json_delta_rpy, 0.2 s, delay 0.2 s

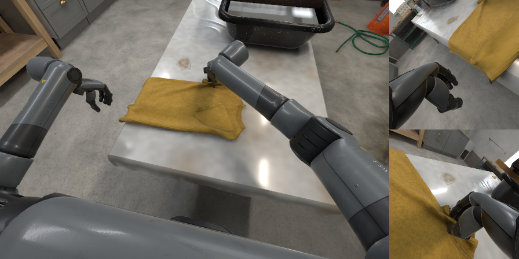R 717 61 742, -1 1 -100, 89 45 0, 17, tips 17 29 123, 25 63 125, 6 63 124, -13 55 121. L 496 471 740, -17 3 -98, -96 22 18, 32, tips 17 -23 123, 26 -71 124, 6 -71 125, -15 -70 121. Base. Head 12 57. Camera 118 15 1278, 53 11 -84, 21 -98 0

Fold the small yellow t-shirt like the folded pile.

{"right": {"position": {"x": -1.5, "y": -1.0, "z": 0.0}, "grip": 0.05, "thumb": {"thumb_x": 0.1, "thumb_y": 3.0, "thumb_z": -0.2}, "index": {"index_x": -0.3, "index_y": -3.0, "index_z": 0.0}, "middle": {"middle_x": 0.0, "middle_y": -3.5, "middle_z": -0.1}, "ring": {"ring_x": 0.1, "ring_y": -1.1, "ring_z": 0.0}}}
